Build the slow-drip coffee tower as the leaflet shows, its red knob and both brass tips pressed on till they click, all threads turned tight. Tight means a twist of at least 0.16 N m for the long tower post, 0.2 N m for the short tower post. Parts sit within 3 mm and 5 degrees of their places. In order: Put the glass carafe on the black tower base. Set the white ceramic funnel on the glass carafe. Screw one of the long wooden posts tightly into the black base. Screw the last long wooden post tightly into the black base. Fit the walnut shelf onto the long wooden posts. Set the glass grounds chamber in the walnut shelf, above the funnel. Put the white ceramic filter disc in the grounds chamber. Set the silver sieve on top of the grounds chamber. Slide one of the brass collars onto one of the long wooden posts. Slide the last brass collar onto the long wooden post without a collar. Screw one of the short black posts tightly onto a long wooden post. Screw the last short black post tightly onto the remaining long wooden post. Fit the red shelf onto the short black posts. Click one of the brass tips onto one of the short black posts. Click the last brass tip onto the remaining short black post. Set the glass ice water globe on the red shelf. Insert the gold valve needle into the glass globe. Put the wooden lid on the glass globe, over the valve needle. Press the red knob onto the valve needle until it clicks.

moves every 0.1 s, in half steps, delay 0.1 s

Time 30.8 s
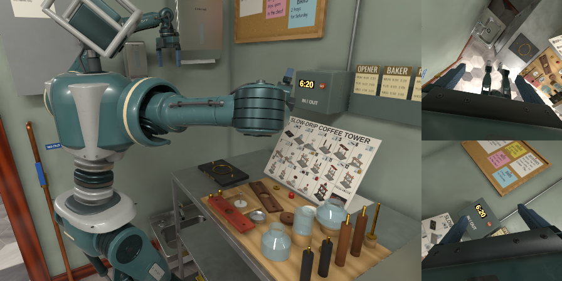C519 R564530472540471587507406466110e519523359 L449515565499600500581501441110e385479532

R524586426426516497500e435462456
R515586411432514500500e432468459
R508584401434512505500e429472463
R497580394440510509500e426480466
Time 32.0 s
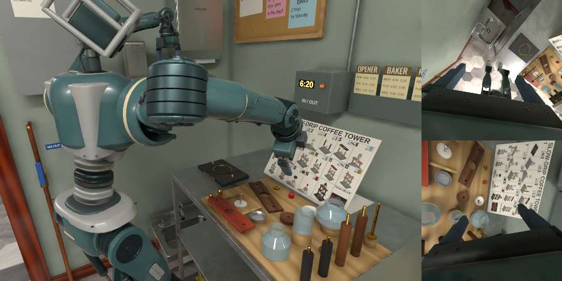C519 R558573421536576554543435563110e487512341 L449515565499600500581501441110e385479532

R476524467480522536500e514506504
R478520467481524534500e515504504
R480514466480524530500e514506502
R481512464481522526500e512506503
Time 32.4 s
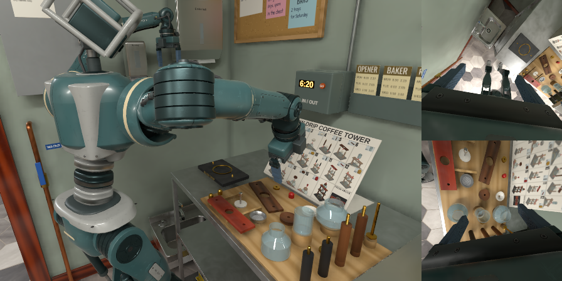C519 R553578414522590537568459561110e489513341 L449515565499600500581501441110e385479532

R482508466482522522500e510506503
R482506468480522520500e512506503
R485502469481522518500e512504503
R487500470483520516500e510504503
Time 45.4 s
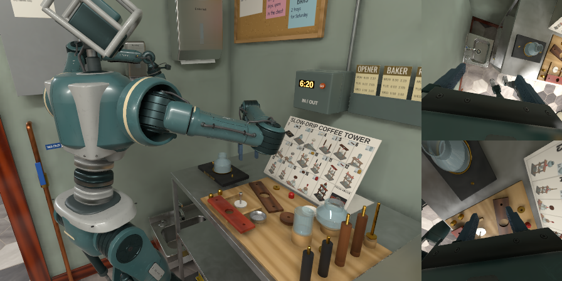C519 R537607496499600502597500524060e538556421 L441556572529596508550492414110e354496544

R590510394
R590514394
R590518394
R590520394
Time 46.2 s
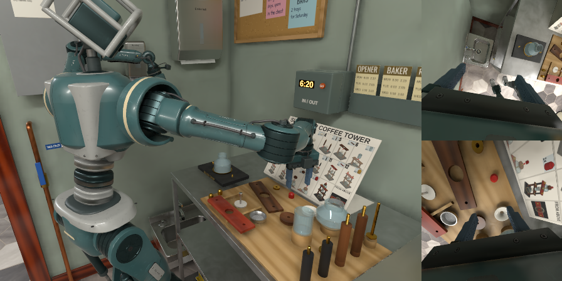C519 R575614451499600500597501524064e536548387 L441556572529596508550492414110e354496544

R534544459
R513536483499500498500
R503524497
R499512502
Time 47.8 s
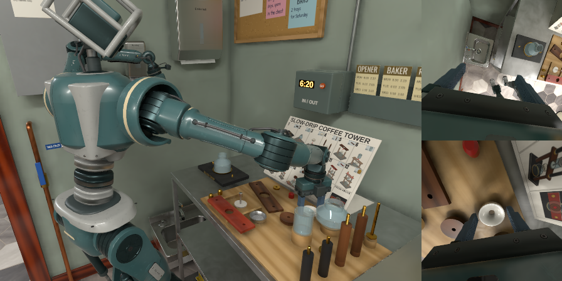C519 R584635440500600500597500524064e535554389 L441556572529596508550492414110e354496544

hold
R500500500500500500478
hold
hold
hold
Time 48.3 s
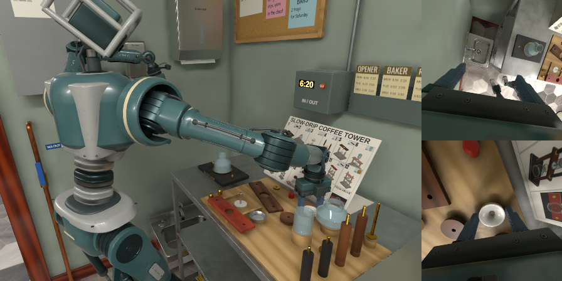C519 R584635440500600500597500524056e535554389 L441556572529596508550492414110e354496544

hold
hold
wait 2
R495480505
R486458515
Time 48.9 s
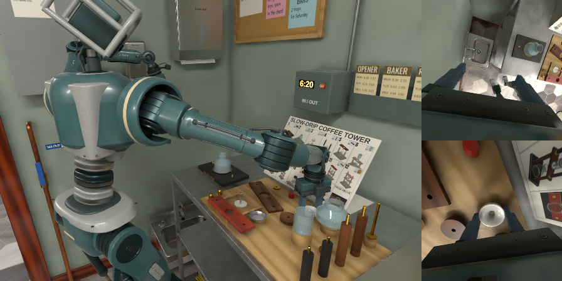C519 R584635440500600500597500524052e535554389 L441556572529596508550492414110e354496544

R466444543
R442440571
R424442592
R416448598
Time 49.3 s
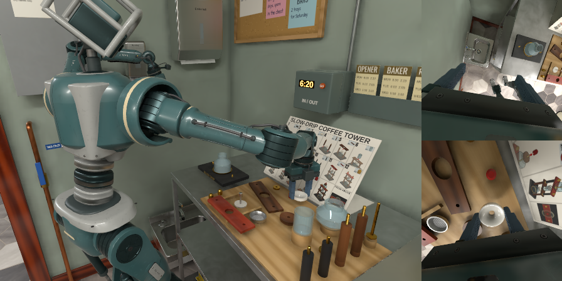C519 R575623451500600500597500524052e536551388 L441556572529596508550492414110e354496544

R413454601501500502500
R413456603
R412460605e510510573
R412464605
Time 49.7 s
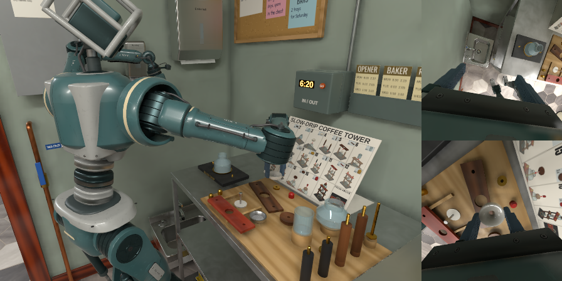C519 R556613473500600500597500524052e538554398 L441556572529596508550492414110e354496544

R410466604
R410468604
R412470605
R412474605
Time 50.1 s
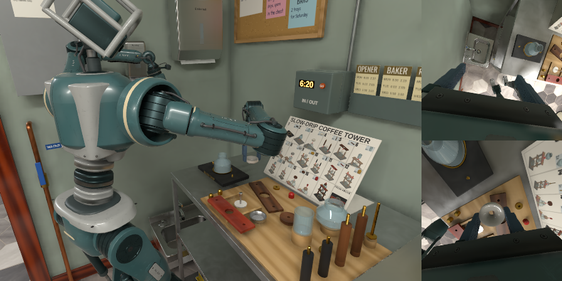C519 R540607492500600500597500524052e538556418 L441556572529596508550492414110e354496544

R410478606
R410484604
R416494598
R430506583
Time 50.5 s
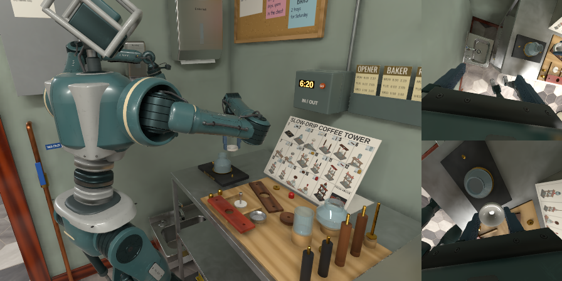C519 R519602518499600500597501524052e532557442 L441556572529596508550492414110e354496544

R457520553
R481530524
R494530507502500501500
R498520501
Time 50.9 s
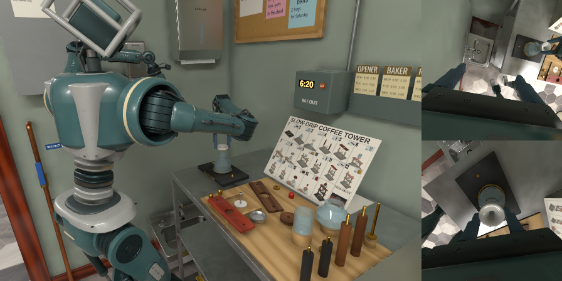C519 R510607527499600500597500524052e524558454 L441556572529596508550492414110e354496544

R500510500
hold
hold
hold
hold
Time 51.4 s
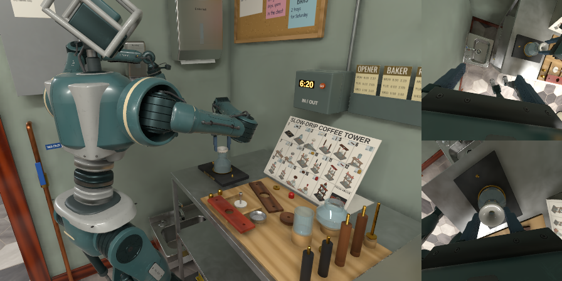C519 R510609527499600501597500524052e524559454 L441556572529596508550492414110e354496544

R500502500
R500508500
R500512500498500499500
R499510502
R499510502
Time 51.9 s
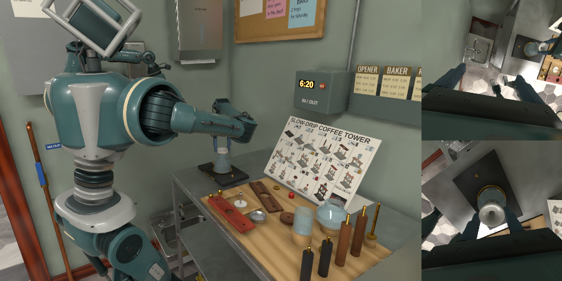C519 R510611528500600500597500524052e524559454 L441556572529596508550492414110e354496544

R500512500
R501512498
R500510500
R502510501
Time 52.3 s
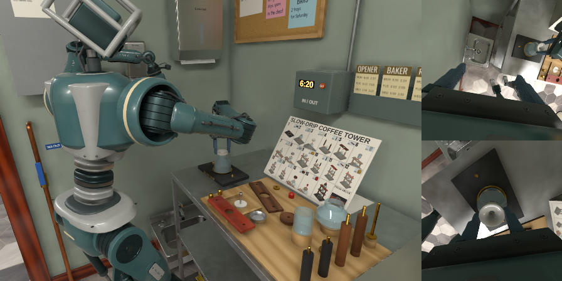C519 R510613528500600500597500524052e523560454 L441556572529596508550492414110e354496544

R500512500
R501510498
R500500500
hold
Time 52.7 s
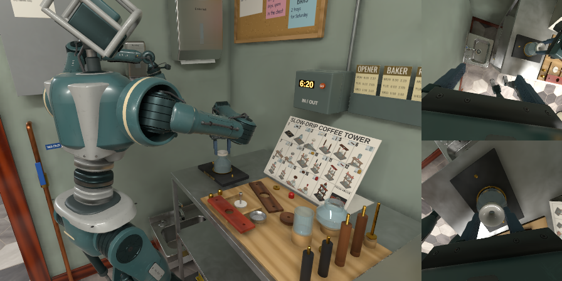C519 R510614528500600500597500524052e523561454 L440556572529595508550492414110e354496544

hold
hold
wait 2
R501500498500500500513
hold
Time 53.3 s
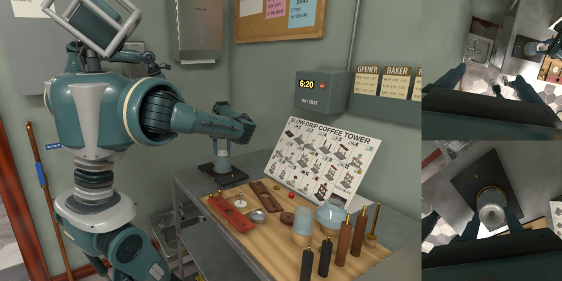C519 R510614528500600500597500524052e523561454 L441556572529596508550492414110e354496544

hold
hold
R500496500
R501480498
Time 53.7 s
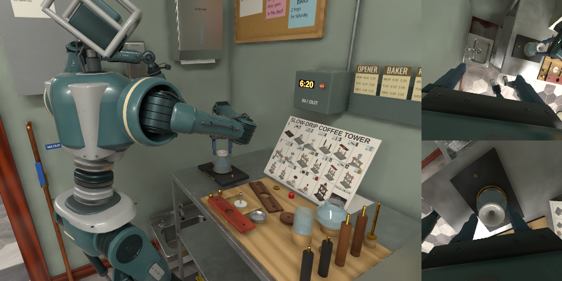C519 R511614527500600500597500524065e523561454 L441556572529596508550492414110e354496544

R507462489500496500500
R524456465500490500500
R541456438500484500497
R558458414500476500500
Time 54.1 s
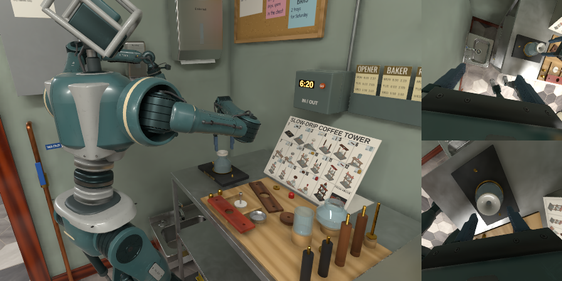C519 R514606523500600500596500529064e526558451 L440556572529596508550492414110e354496544

R566462400500472500496
R569466394500470500500
R570470392498470501496
R570472392498470501500
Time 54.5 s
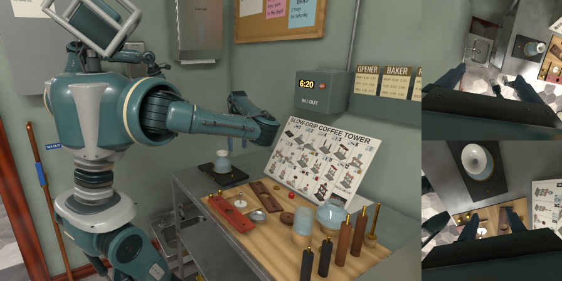C519 R528598502500600501588499548054e536554431 L441556572529596508550492414110e354496544

R570474392498470499496
R570476392500470500500
R572478393500470500496
R572480391498470499500
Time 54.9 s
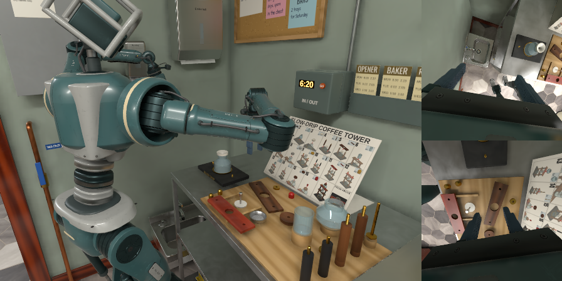C519 R543592478500600501575500566046e540548407 L441556572529596508550492414110e354496544

R572480391498470499497
R570480392500470500500
R572480393500468500496
R572484391498468499500
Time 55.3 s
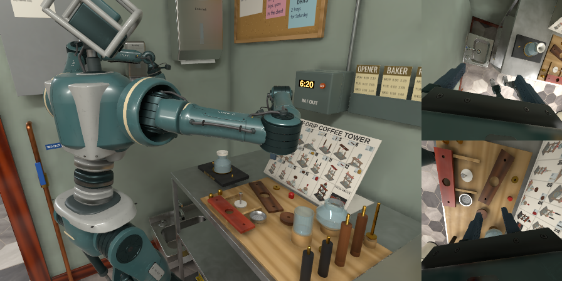C519 R558588455500600501559500581039e537542386 L441556572529596508550492414110e354496544

R572486391498470499500
R572486391500470500500
R572486391501468498500
R572488391501468498500
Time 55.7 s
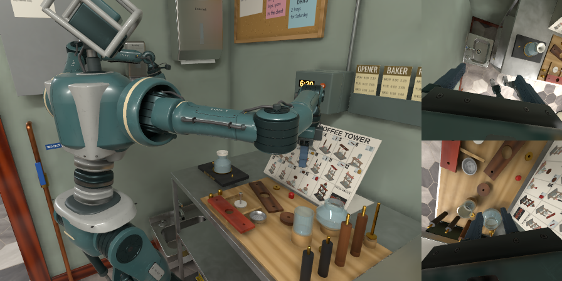C519 R573585432499600500540500592039e531536372 L441556572529596508550492414110e354496544

R572490391498468499500
R572494391498468499500
R572500393498470499500
R566506400499472498500
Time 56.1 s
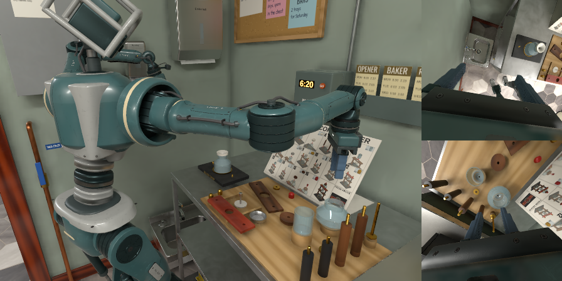C519 R588583409499600500518500598039e527532366 L441556572529596508550492414110e354496544

R556512413499474498500
R538522444498482499500
R520528472500492500500
R508526494
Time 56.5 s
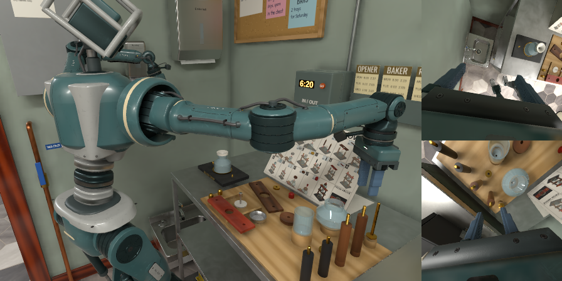C519 R598586393499600500503500600039e528533368 L441556572529596508550492414110e354496544

R502518499
hold
hold
R499500502
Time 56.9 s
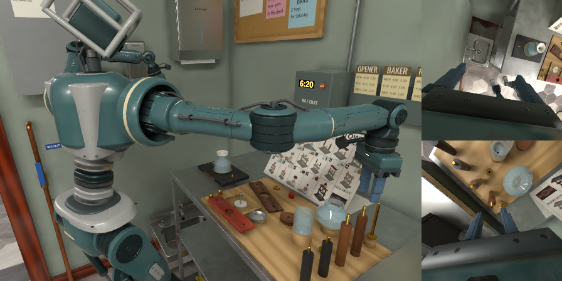C519 R599589392500600500502500600039e528534368 L441556572529596508550492414110e354496544

hold
R499504502
R498522501498498499500
R495542503
R497558503
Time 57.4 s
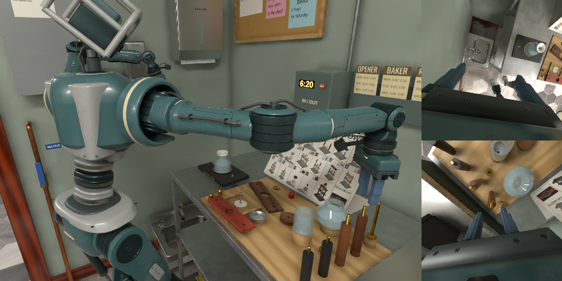C519 R599592393500600500502500600039e528534368 L441556572529596508550492414110e354496544

R499568502
R500574500
R500570500
R500550500
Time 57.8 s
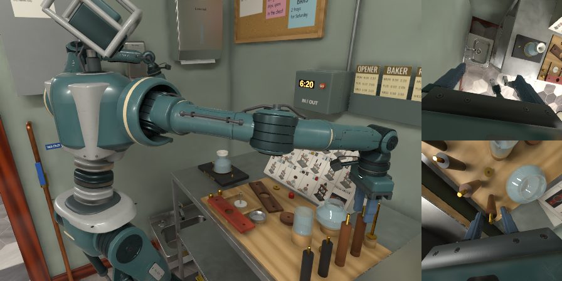C519 R598607393500600499501501600039e529536369 L441556572529596508550492414110e354496544

R500530500
R500514500
R500508500
hold
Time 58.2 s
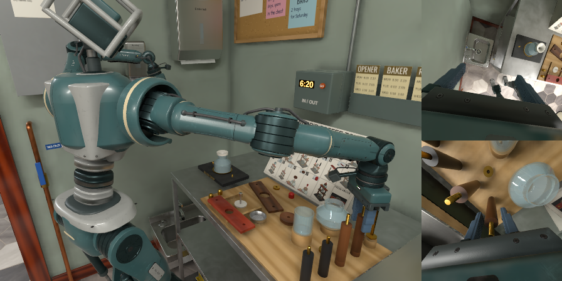C519 R598613393500600500501500600039e530537371 L441556572529596508550492414110e354496544

hold
R500498500500500500474
hold
hold
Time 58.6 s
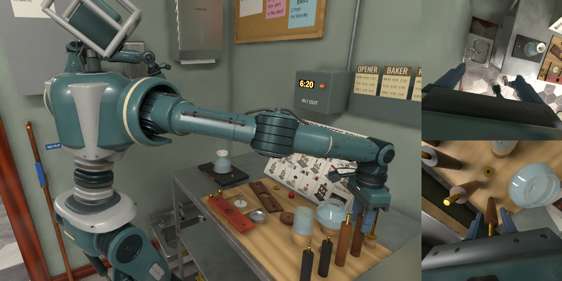C519 R598613393500600499501501600036e530538371 L441556572529596508550492414110e354496544

R500500500
hold
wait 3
R500474500
R500446500
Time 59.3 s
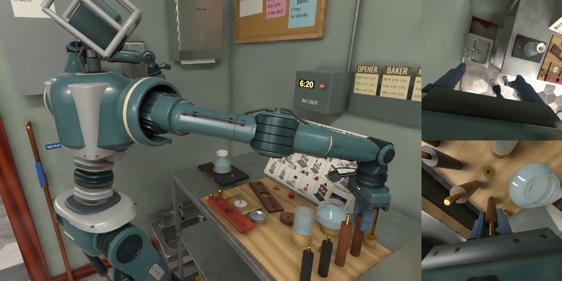C519 R598613393500600500501500600024e530538371 L441556572529596508550492414110e354496544

R500412500
R498396501
R490398516500496500500
R476412535500490500500
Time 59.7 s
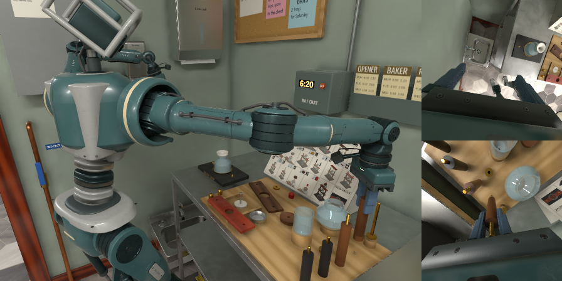C519 R598599393500600499501501600024e528534368 L441556572529596508550492414110e354496544

R458426563500484500500
R444438585500480500500
R437450599500476500500
R433460604501474502500
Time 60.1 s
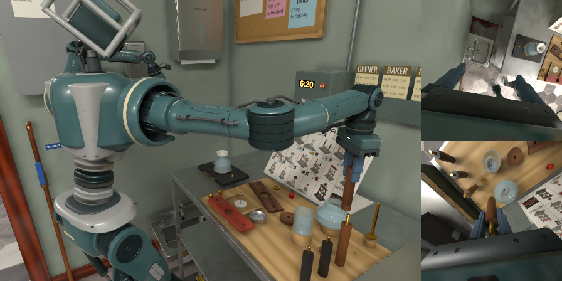C519 R592581403501600500493501600024e527532366 L441556572529596508550492414110e354496544

R430468608501474502500
R430474608501474502500
R430478608500474500500e528518545
R430482608500474500500e529516553 Le500496500
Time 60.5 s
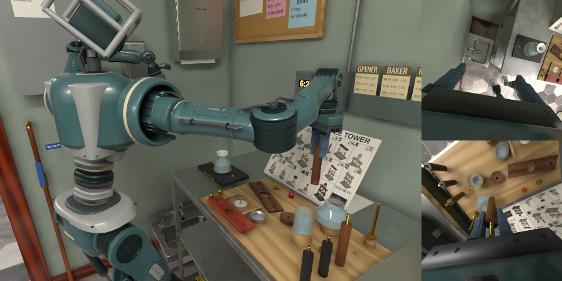C519 R576573428500600500472500596024e530534371 L441556572529596508550492414110e354496544

R430484608502472501500e531516562
R430488610501472502500e532518575
R430490610499474502500
R430494608500474500500
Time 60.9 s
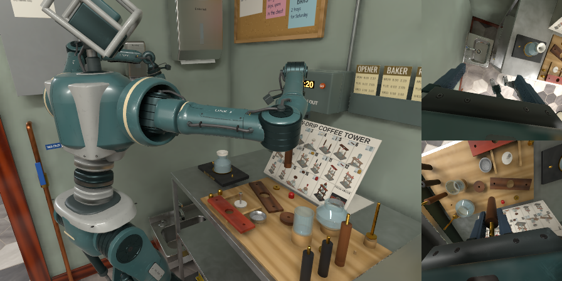C519 R563570447501600500456500590024e536538384 L440556572528596508550492414110e354496544

R428496607502474501500e520496588
R428498607502474501500e515482585
R430500608500474500500e511472592
R430504608500472500500e505470597
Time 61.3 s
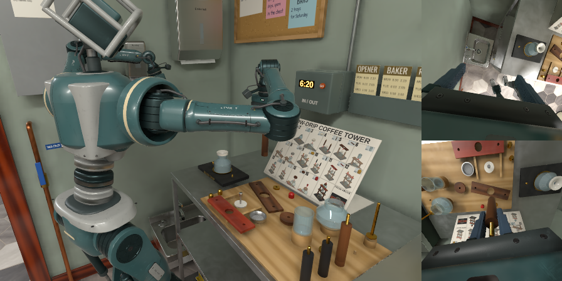C519 R546568474500600500438500578024e541538403 L441556572529596508550492414110e354496544

R430506608500472500500e496476600 Le501498498
R430508608502474501500e488490607
R430512608502474501500e480500606 Le501498498
R430516608502474501500e472500606 Le499506502
